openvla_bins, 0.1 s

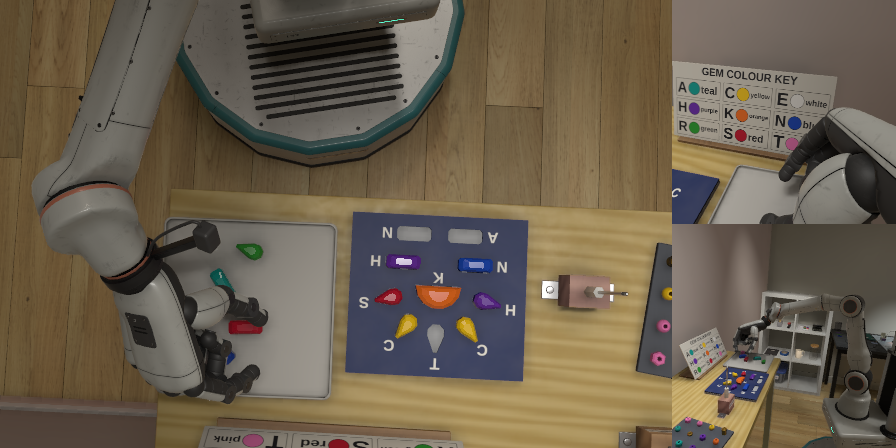R -103 148 936, 54 13 83, -14 99 -6, 26, tips 21 33 177, 22 100 178, 9 62 105, -14 57 93, -30 55 85. Base. Camera 1011, 0 -7 -100

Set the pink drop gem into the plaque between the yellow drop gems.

111 132 130 127 128 130 48 128 128 128 128 128 128 128 128 128 128 128 128 128 128 128 128 128 128
